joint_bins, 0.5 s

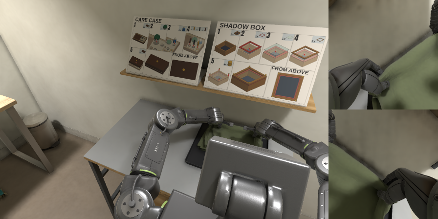R joints 98 14 -119 60 68 -40 70, 732 -77 70, 16 8 -98, 99 -4 16, 4, tips 14 35 102, 18 52 105, 3 51 105, -10 48 103, -23 48 92. L joints 99 17 -121 62 69 -38 69, 732 103 70, 16 -8 -98, -99 -4 -16, 4, tips 15 -34 103, 17 -51 105, 3 -50 105, -11 -47 103, -24 -47 92. Torso joints 625. Base. Camera -93 35 782, 71 36 -60, 42 -91 -3

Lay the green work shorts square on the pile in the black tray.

125 126 129 124 126 131 128 0 128 128 128 128 128 128 128 128 128 128 128 128 128 128 128 126 126 129 123 129 129 125 0 128 128 128 128 128 128 128 128 128 128 128 128 128 128 128 128 128 128 128
